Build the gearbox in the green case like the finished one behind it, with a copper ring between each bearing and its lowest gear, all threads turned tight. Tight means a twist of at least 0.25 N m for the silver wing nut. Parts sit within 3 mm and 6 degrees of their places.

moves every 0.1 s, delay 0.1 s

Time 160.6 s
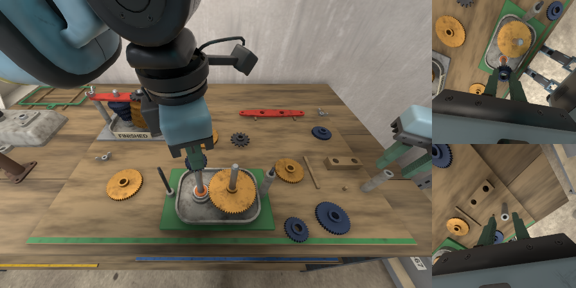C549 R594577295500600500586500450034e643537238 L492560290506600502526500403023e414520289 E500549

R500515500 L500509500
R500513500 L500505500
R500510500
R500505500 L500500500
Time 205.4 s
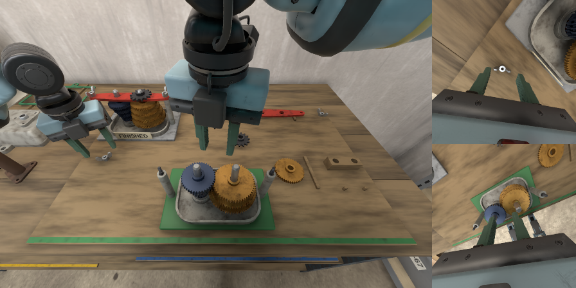C549 R505557295500600501597501474034e578508287 L422589318500600500587500550054e371538261 E500549

R546530515e543521494
R545531515e542523492
R546531515e540522489
R546532515
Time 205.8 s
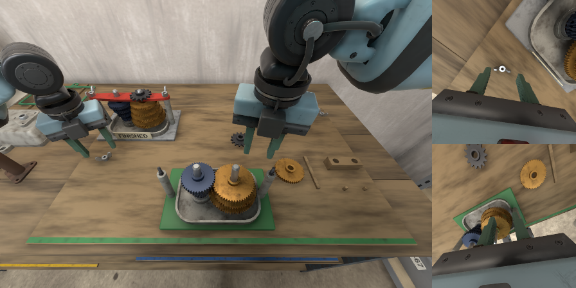C549 R525569301500600500597501474034e598517284 L422589318500600500587500550054e370538261 E500549

R545533514
R542532514
R537530512
R526523508
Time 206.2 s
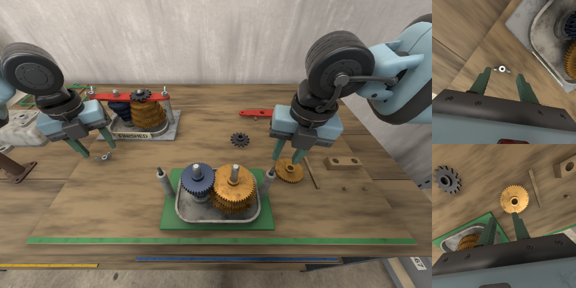C549 R547585308500600500597500474034e616530276 L421589318500600500587500550054e370538261 E500549

R514517505
R505508502500500500500
hold
R500500500
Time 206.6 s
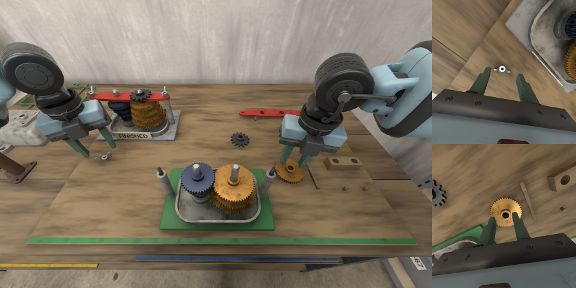C549 R551590309500600500597500474034e619533274 L421589318500600500587500550054e370538261 E500549

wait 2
R500503499
R501506499e501499499
R502511499
R502513499
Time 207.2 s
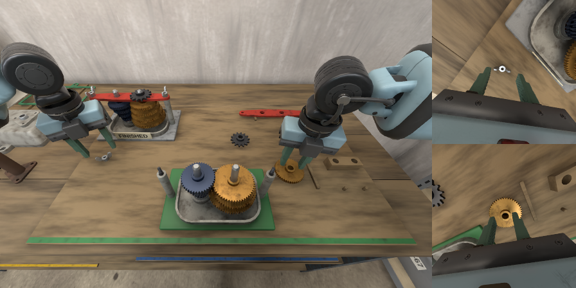C549 R551592309500600500597500474034e619533274 L421589318500600500587500550054e370538261 E500549

R501512500
R500508500
R500504500
hold
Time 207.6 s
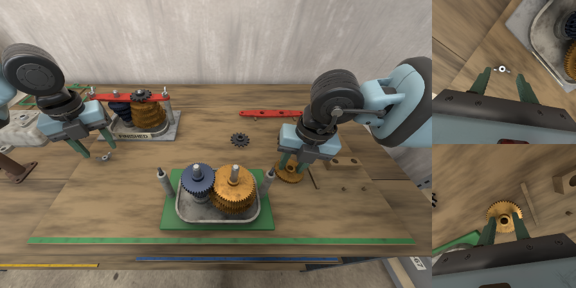C549 R551597309500600500597500474034e619535274 L421589318500600500587500550054e370538261 E500549

R500502500500500500466
hold
hold
hold
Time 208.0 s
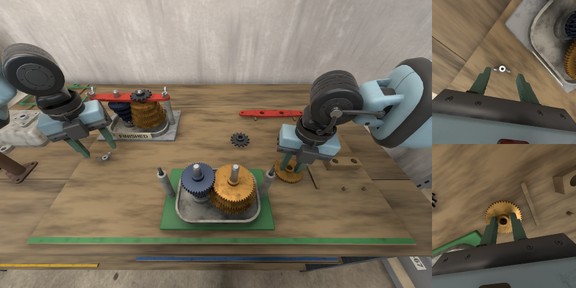C549 R551597309500600500597500474024e619535275 L421589318500600500587500550054e370538261 E500549

hold
hold
R500492500
R500480500
R500460500
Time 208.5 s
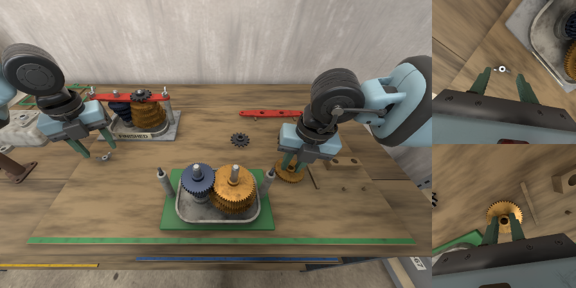C549 R551595308500600500597500474023e619535274 L421589318500600500587500550054e370538261 E500549

R500445500e498475496
R495438498e493470498
R488440495e488470501
R474449489e479471507
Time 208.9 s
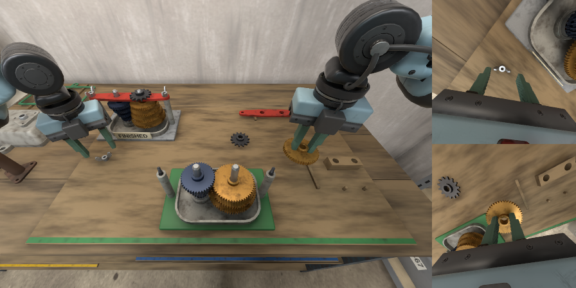C549 R550571308499600500597501474023e618525273 L421589318500600500587500550054e370538261 E500549

R461461483e471474512
R450477478e465478516
R445491476e459482518
R445500476500500500500e456485517
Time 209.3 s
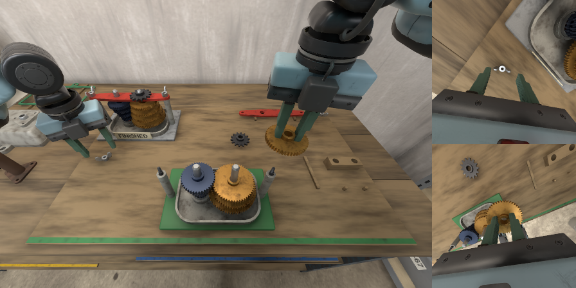C549 R531557300500600500597500474023e606514278 L422589318500600500587500550054e370538261 E500549

R448503477e456489515
R461505482e468495511
R477506489e480498506
R491504496
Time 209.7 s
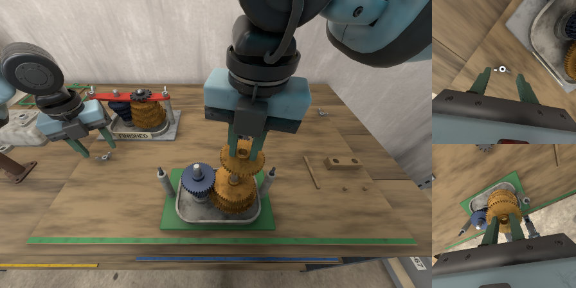C549 R512558291500600500597500474023e589509284 L422589318500600500587500550054e371538261 E500549

R498501499
hold
R500499500
hold
R501500500
R501502500
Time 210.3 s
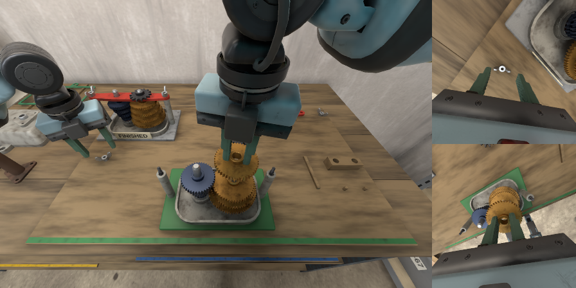C549 R510559291500600500597500474023e587509285 L421589318500600500587500550054e370538261 E500549

R501505500
R500508500
R500509500
R500508500
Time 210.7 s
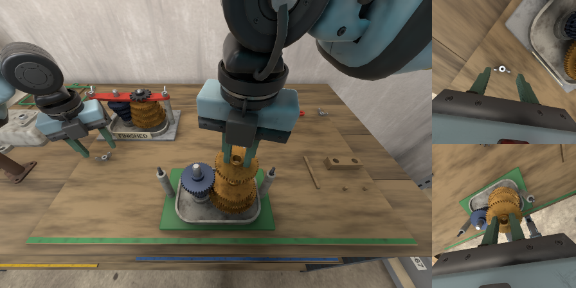C549 R510561291500600500597500474023e587510285 L421589318500600500587500550054e370538261 E500549

R500505499
hold
R500499500
hold
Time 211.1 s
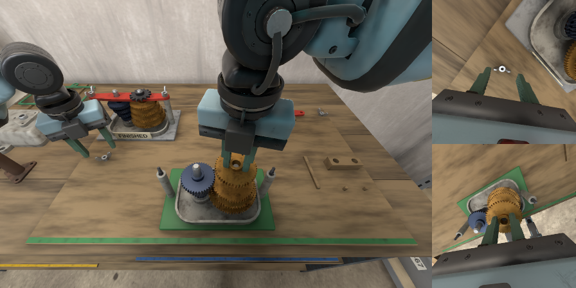C549 R510564290500600500597500474023e587511286 L421589318500600500587500550054e370538261 E500549

R500500500
R500505500
R500511500
R500515500
R500517500
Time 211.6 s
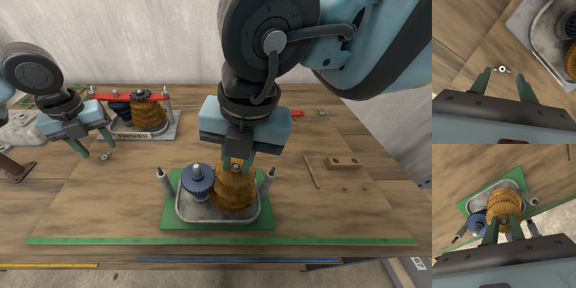C549 R510568291500600500597500474023e587512286 L421589318500600500587500550054e370538261 E500549

R500514500e499504502
R500509499
R500503499
hold
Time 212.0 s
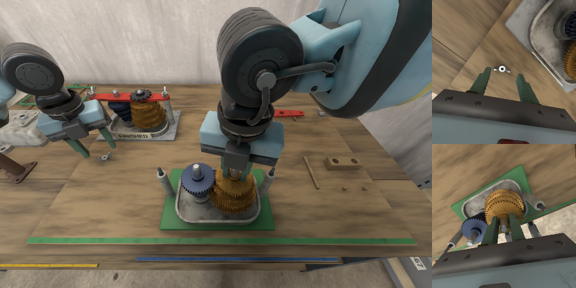C549 R510574291500600501597500474023e587515288 L421589318500600500587500550054e370538261 E500549

R500500500
hold
R500501500499500500511
hold
R500500500500500500500
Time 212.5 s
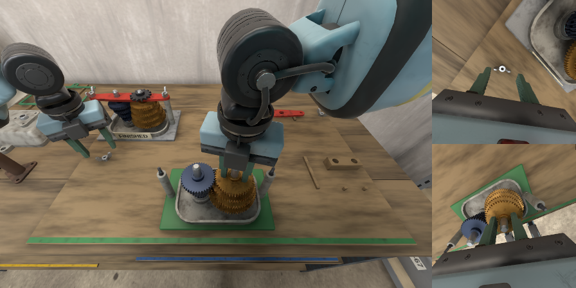C549 R510574291500600500597500474033e587515288 L421589318500600500587500550054e370538261 E500549

hold
R500499500
R500497500
R500493501500501500500
R502484504500503500500
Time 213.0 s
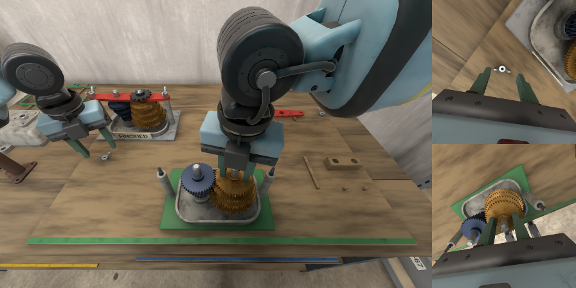C549 R510573291500600500597500474034e587515287 L421589318500600500587500550054e370538261 E500549

R505478511500507500503
R514484527500514500500
R522495543500521500505e514500495
R525504550500524500500
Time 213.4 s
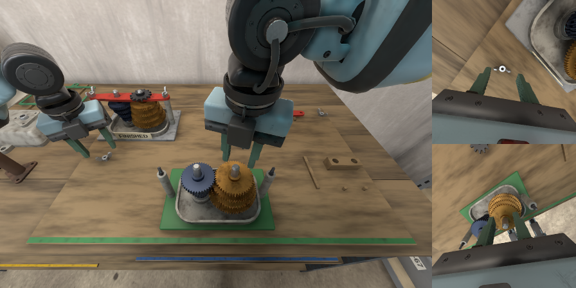C549 R514566297500600500593500463037e590513286 L422589318500600500587500550054e370538261 E500549

R525509550500523500500
R526513550500523499500
R526514551501523499505
R525513550501523500500e499507503
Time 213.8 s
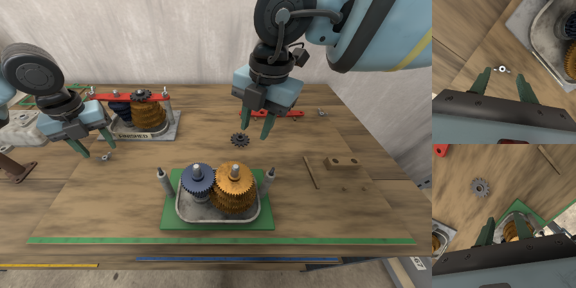C549 R525569319500600499574500432039e594517286 L421589318500600500587500550054e370538261 E500549

R525513550501523500500
R525513550501522500500
R525515551500523500505
R525515551500523500500
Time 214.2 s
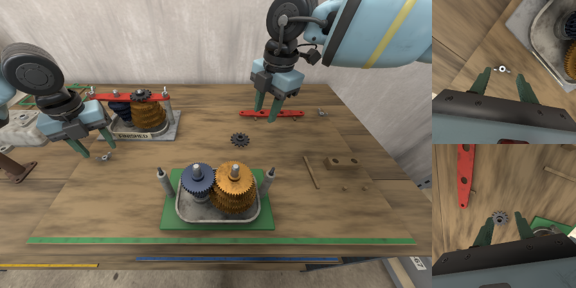C549 R537575340500600500546500411044e592521288 L421589318500600500587500550054e370538261 E500549

R524516549501522499500
R521519543501520499500
R517522536501518500500
R512522526501513500500
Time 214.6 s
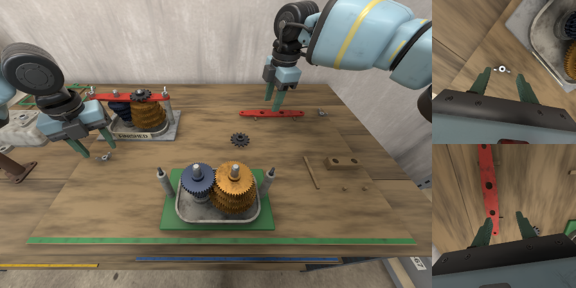C549 R548582361500600499514499401049e582529293 L421589318500600500587500550054e370538261 E500549

R505520514501507500503
R500513506501503500500
R500505502
hold
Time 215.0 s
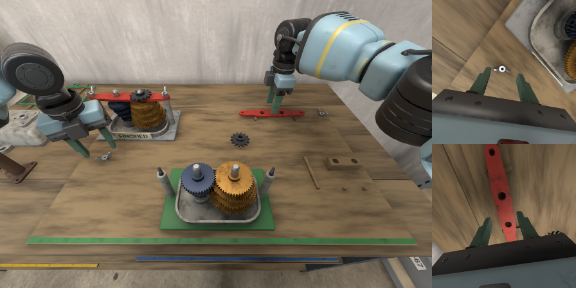C549 R552590368500600500500500400052e575535295 L421589318500600500587500550054e370538261 E500549

hold
hold
hold
R502503498500501500500
R504505496
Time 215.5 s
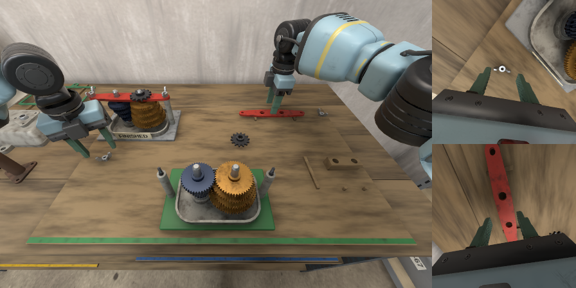C549 R552590368500600500500500400052e575535295 L421589318500600500587500550054e370538261 E500549

R505510496
R503513497
R501513498
R501510500
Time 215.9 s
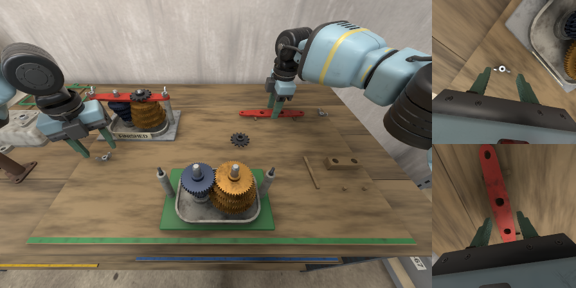C549 R553595367500600500499500400052e579536294 L421589318500600500587500550054e370538261 E500549

R500505500
hold
hold
R500500500500500500460
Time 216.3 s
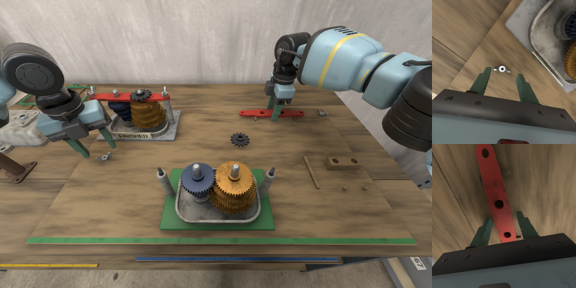C549 R553597367500600500499500400052e579538294 L421589318500600500587500550054e370538261 E500549

R500500500500500500460
R500500500500500500460
R500500500500500500490
R500500500500500500490
R500500500500500500490
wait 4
R499491499
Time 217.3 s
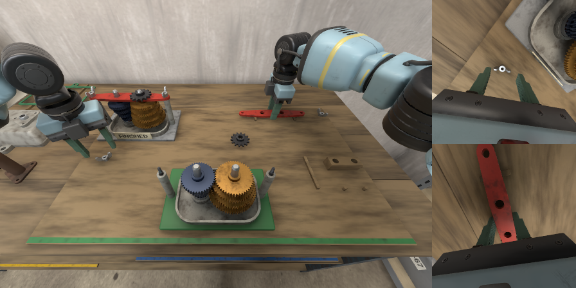C549 R553597367500600500499500400035e579538294 L421589318500600500587500550054e370538261 E500549

R496482495
R488476483
R481476469
R475475461e521474490
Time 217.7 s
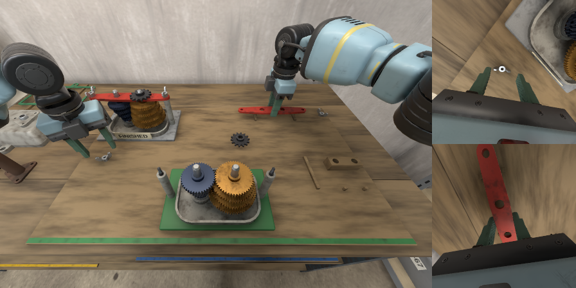C549 R550589361500600501499501400035e586531292 L421589318500600500587500550054e370538261 E500549

R471476455499500500500
R468476451
R468476451
R468477450
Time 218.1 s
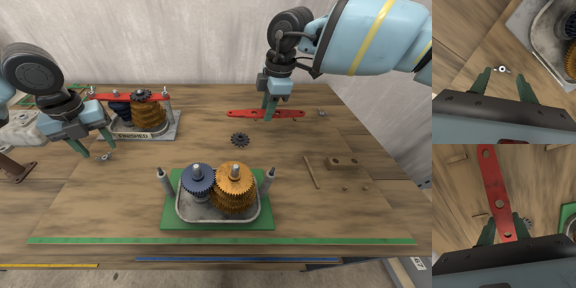C549 R538580345500600501499501400035e591523289 L421589318500600500587500550054e370538261 E500549

R467477450
R467477451e493477494
R467476451
R467477451
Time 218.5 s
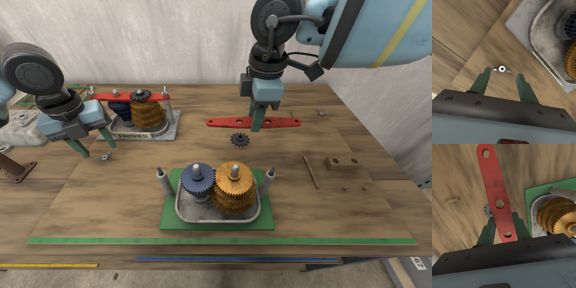C549 R524570323500600500499500400035e590514286 L421589318500600500587500550054e370538261 E500549

R467478451
R468481452
R468486452
R474495461499499499500e479496503
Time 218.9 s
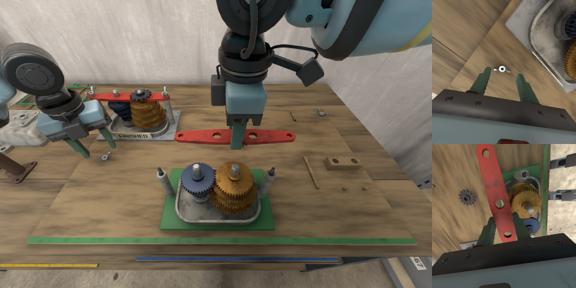C549 R509561302500600501499501400035e584506284 L421589318500600500587500550054e370538261 E500549

R485506477e487506506
R494510491
R498505498500500501500
hold
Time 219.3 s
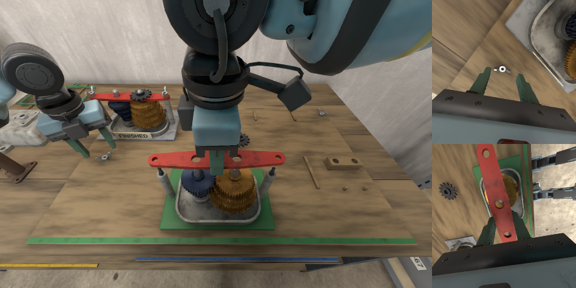C549 R501562290500600500500500400035e577506285 L421589318500600500587500550054e370538261 E500549

hold
hold
R501501500500501500500
R501503500
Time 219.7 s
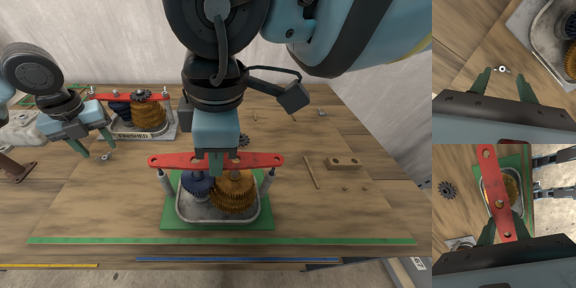C549 R501562291500600500500500400035e578506286 L421589318500600500587500550054e370538261 E500549

R501506500
R500508500
R500511500
R500512500
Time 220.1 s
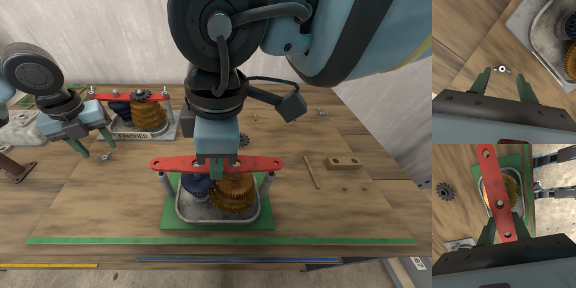C549 R502565290500600500499500400035e578507286 L421589318500600500587500550054e370538261 E500549

R500512500
R500511499
R500509499
R500507500
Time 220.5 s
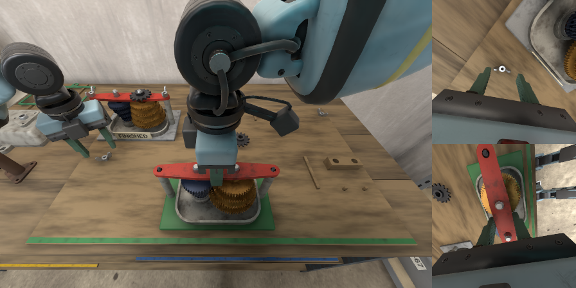C549 R502571290500600500499500400035e578509287 L421589318500600500587500550054e370538261 E500549

hold
hold
R500501500500500500517
R500500500
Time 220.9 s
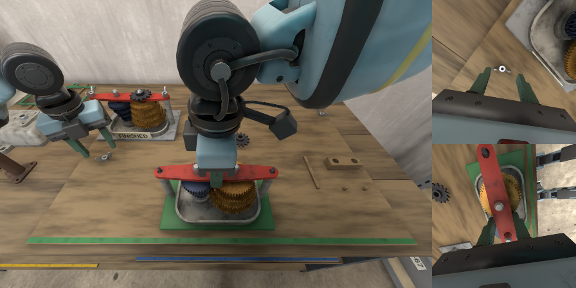C549 R502572290500600500499500400035e578510288 L421589318500600500587500550054e370538261 E500549

R500497500
R500492500
R501481502500497500500
R503472507500493500495
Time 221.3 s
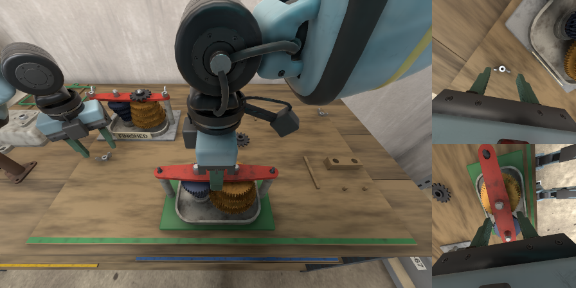C549 R502569290500600500500500400052e578510287 L421589318500600500587500550054e370538261 E500549

R509474524500484500500
R515481541500474500496e510506501
R520495551500470500500e509513504
R521507553500470500497e508519506
